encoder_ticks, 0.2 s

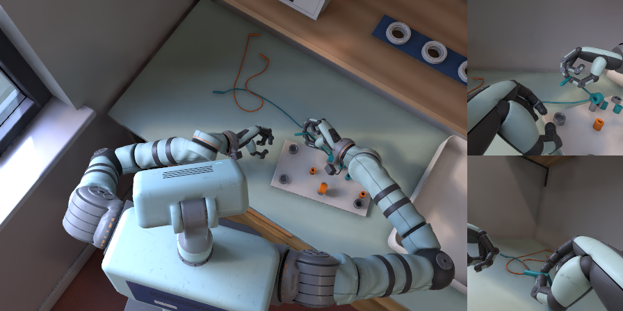R joints 32 72 -38 116 111 -19 5, 477 -159 109, 1 71 -70, 86 35 36, 0, tips 15 30 90, 16 45 92, 6 38 53. L joints 39 27 -48 121 41 -66 103, 414 -83 92, -12 -78 -62, -99 15 0, 8, tips 15 -25 90, 15 -54 92, 5 -37 62. Torso joints 200. Base. Camera -49 -103 1342, 32 8 -95, 27 -96 1
2413,2864,1616,3365,3307,1833,2105,0,15,30,90,16,45,92,6,38,53,2495,2350,1503,3430,2513,1301,3222,8,15,-25,90,15,-54,92,5,-37,62,200,0,0,2048

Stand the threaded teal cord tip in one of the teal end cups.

2378,2791,1725,3305,3449,1665,1884,0,16,35,88,17,40,88,6,38,53,2495,2355,1505,3432,2519,1307,3218,8,14,-25,90,15,-53,92,5,-37,62,199,0,0,2048
